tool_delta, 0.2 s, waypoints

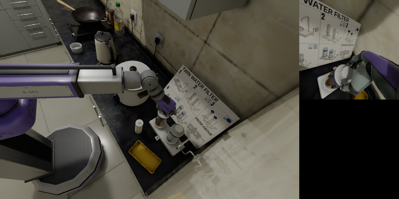R 152 615 351, -1 100 2, 93 1 -36, 46, tips 15 17 122, 24 78 123, 6 78 123, -8 31 78, -18 32 69. Base. Camera 812, 10 83 56, 99 -12 0

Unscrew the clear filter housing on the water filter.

R501500500499499554499t500499500i500500500m500500500r500500499l500500501 B500500500
